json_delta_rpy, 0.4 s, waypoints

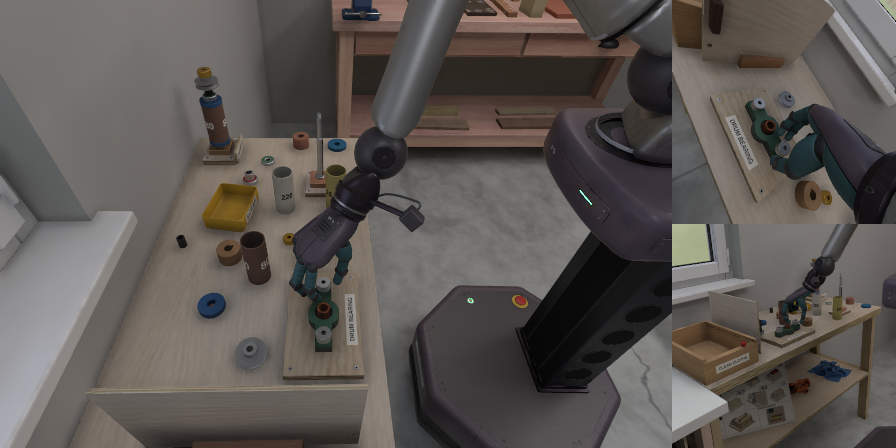R 522 117 56, -2 1 -100, 80 60 -1, 33, tips 16 23 124, 24 70 125, 6 71 125, -10 41 59, -22 40 54. Base. Camera 506 493 572, 0 -71 -70, -100 -1 2

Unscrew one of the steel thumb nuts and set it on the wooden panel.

{"arm": {"position": {"x": 2.7, "y": -5.1, "z": 3.0}, "rotation": {"roll": -0.5, "pitch": -0.9, "yaw": -52.5}, "thumb": {"thumb_x": -0.4, "thumb_y": 0.1, "thumb_z": 0.0}, "index": {"index_x": 0.0, "index_y": 1.2, "index_z": 0.2}, "middle": {"middle_x": 1.0, "middle_y": -1.0, "middle_z": 0.0}, "ring": {"ring_x": 0.0, "ring_y": -0.8, "ring_z": 5.2}, "little": {"little_x": 1.7, "little_y": -2.0, "little_z": 4.3}}, "base": {"forward": -0.8, "left": 0.7, "turn_left": 0.0}}
